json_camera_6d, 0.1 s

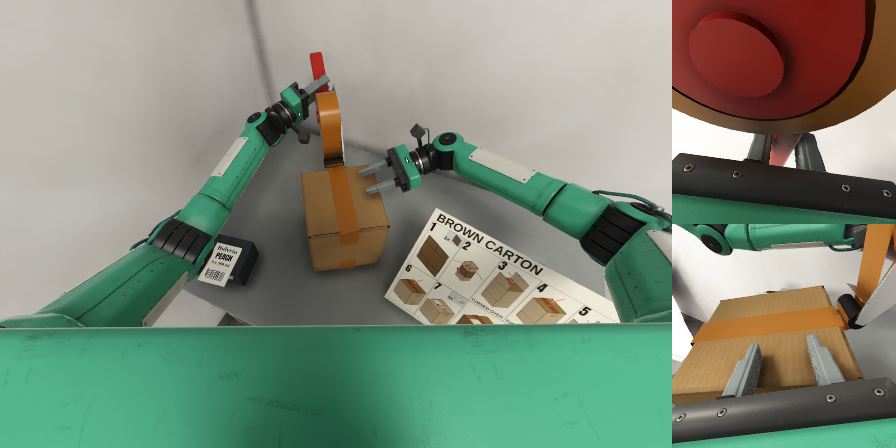R 80 -109 729, -93 33 14, -22 -84 50, 50. L -33 -377 765, 76 -64 12, -6 11 99, 22. Base. Head 0 58. Camera 787, 0 -52 -85
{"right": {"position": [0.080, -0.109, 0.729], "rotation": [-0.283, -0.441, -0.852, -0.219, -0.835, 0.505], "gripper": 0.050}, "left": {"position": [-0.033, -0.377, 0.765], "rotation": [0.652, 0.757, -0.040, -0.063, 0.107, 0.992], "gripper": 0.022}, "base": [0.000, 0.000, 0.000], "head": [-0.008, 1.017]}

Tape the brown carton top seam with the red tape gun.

{"right": {"position": [0.080, -0.104, 0.735], "rotation": [-0.302, -0.430, -0.851, -0.220, -0.837, 0.501], "gripper": 0.050}, "left": {"position": [-0.033, -0.374, 0.787], "rotation": [0.657, 0.743, -0.125, -0.047, 0.207, 0.977], "gripper": 0.000}, "base": [0.000, 0.000, 0.000], "head": [-0.008, 1.017]}
